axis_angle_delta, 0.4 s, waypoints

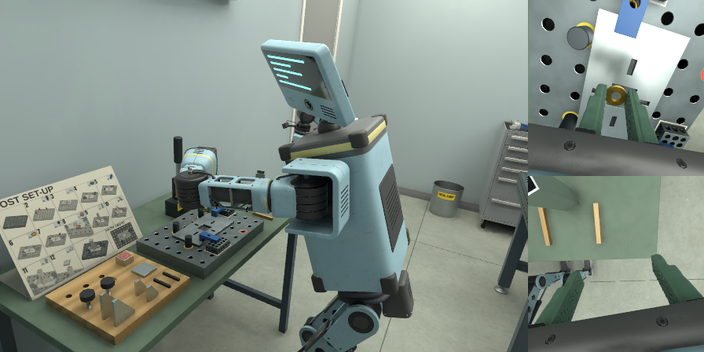R 346 -436 208, 14 2 -99, 14 -99 0, 81. L 520 19 90, 0 0 -100, -100 -1 0, 23. Base. Camera -216 1086 719, 40 -85 -35, -89 -45 6

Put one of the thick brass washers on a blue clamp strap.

right position: 0.0 0.0 0.0; rotation: 0.91 -0.38 0.17 0.1
left position: 0.2 -8.5 -1.1; rotation: 0.07 -0.16 -0.98 2.4; gripper: 0.0
base: 0.0 0.0 0.0
